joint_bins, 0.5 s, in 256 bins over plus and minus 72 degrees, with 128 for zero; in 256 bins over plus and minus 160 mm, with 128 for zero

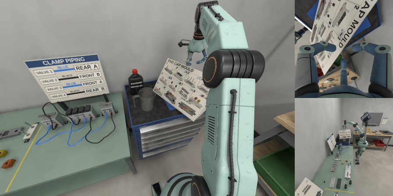R joints 22 32 42 -4 93 43, 559 -246 385, 8 -15 -99, 42 -89 17, 43, tips 0 -29 133, 26 15 132, -26 15 133. Torso joints 298. Base. Head -15 45. Camera 49 190 673, 68 -18 -71, -26 -97 0

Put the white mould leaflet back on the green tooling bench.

133 140 119 138 136 124 53 128 132 127 124 126 127 133 126 127 128 128 128 128 128 128
